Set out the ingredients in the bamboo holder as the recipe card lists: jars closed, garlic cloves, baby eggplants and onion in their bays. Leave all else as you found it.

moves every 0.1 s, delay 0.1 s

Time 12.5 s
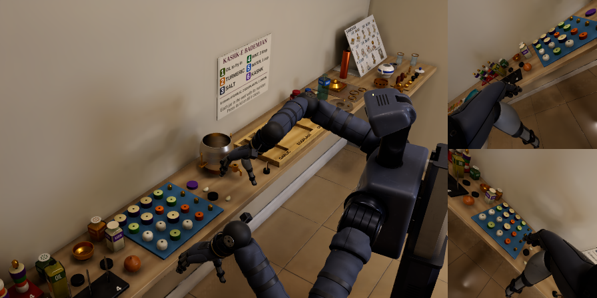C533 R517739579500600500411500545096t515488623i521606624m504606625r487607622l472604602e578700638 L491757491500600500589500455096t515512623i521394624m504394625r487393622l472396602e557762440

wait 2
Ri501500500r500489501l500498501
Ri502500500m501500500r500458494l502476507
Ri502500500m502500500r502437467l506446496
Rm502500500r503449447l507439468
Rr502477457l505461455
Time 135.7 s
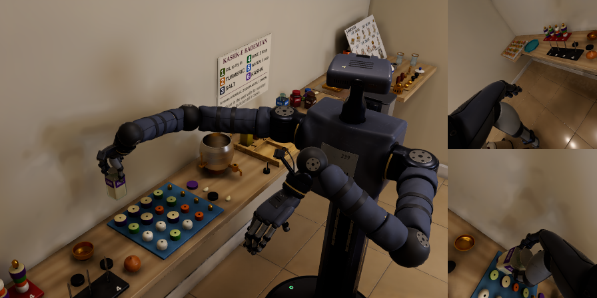C533 R415730569506600507421500561044t515517624i523576625m506576625r490543556l478541551e473703617 L532708474500600500585500552096t515512623i521394624m504394625r487393622l472396602e615704461

hold
hold
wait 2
B498500500
B494500500
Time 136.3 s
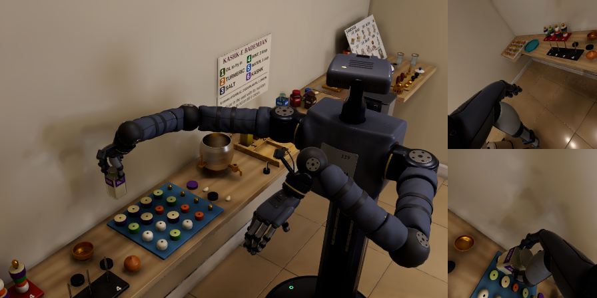C533 R415730569506600507421500561044t515517624i523576625m506576625r490543556l478541551e473702617 L532708474500600500585500552096t515512623i521394624m504394625r487393622l472396602e615704461

B489500500
B485500500
B481500500
B477500500
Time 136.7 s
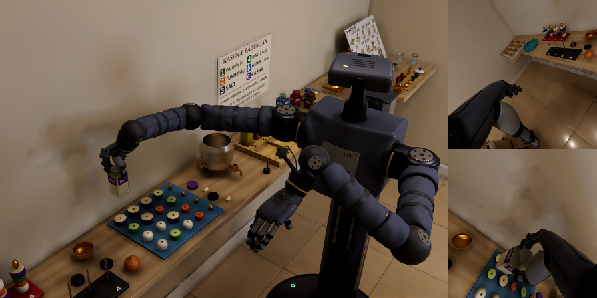C533 R418730573506600507421500561044t515517624i523576625m506576625r490543556l478541551e476702621 L534709478500600500585500552096t515512623i521394624m504394625r487393622l472396602e617704464

B473500499
B469500499
B465500499
B461500500
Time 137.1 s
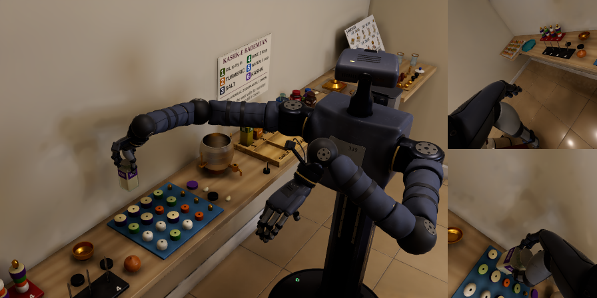C533 R425730582506600507421500561044t515517624i523576625m506576625r490543556l478541551e483702630 L541709487500600500585500552096t515512623i521394624m504394625r487393622l472396602e624704474

B458500500
B455500499
B451500499
B448500499
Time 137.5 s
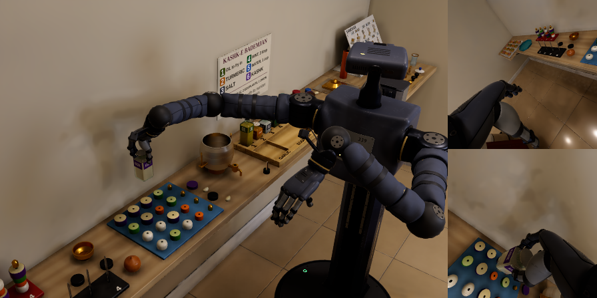C533 R436730597506600507421500562044t515517624i523576625m506576625r490543556l478541551e494702645 L552708502500600500585500552096t515512623i521394624m504394625r487393622l472396602e635704488

B445500500
B442500499
B439500499
B437500499
